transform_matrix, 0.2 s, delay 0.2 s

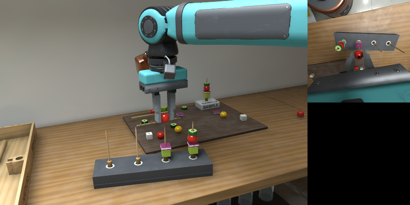R 455 433 165, 0 0 -100, -33 94 0, 25. Base. Camera -182 475 419, 95 -3 -32, -4 -100 -5
matrix: -0.944 -0.330 -0.004 0.455 -0.330 0.944 0.003 0.433 0.002 0.004 -1.000 0.165; gripper: 0.025
base: 0.000 0.000 0.000

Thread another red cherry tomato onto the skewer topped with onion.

matrix: -0.944 -0.330 -0.003 0.455 -0.330 0.944 0.003 0.433 0.002 0.004 -1.000 0.131; gripper: 0.024
